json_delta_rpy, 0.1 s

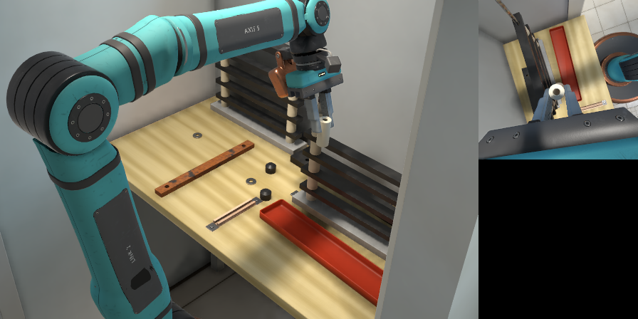R 485 -45 277, -4 -35 -94, -99 11 0, 24. Camera -393 -704 945, 57 59 -57, 72 -69 0

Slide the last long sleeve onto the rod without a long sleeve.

{"arm": {"position": {"x": 5.5, "y": -20.2, "z": 9.8}, "grip": 0.00}}
